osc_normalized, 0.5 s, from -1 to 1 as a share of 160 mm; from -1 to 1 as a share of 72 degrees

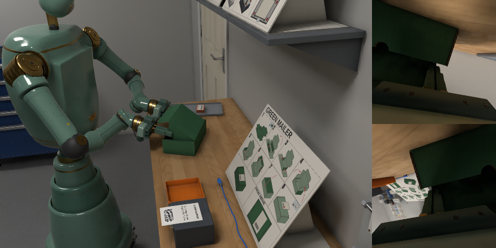R 511 -57 92, 97 -8 -21, 9 100 4, 2. L 520 132 90, 98 -4 -21, 3 100 -5, 2. Base. Camera 859 -1252 735, -20 88 -44, 98 20 -5

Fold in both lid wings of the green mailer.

[0.000, 0.000, 0.000, 0.000, 0.000, 0.000, 1.00, -0.036, 0.016, 0.009, 0.030, -0.007, -0.025, 0.69, 0.000, 0.000, 0.000]
